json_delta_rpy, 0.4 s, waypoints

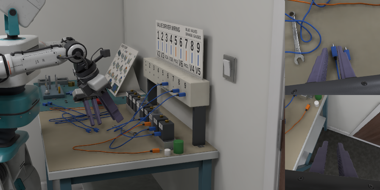R 512 -372 221, 44 25 -86, 49 -87 0, 23. L 370 133 40, 30 -45 -84, -84 -55 0, 23. Base. Camera 635 -1699 626, -3 97 -24, 100 2 -2

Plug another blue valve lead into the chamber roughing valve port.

{"right": {"position": {"x": 0.1, "y": -0.3, "z": -0.4}}, "left": {"position": {"x": 0.2, "y": -3.9, "z": -20.6}, "rotation": {"roll": -0.1, "pitch": 0.0, "yaw": 1.2}}}
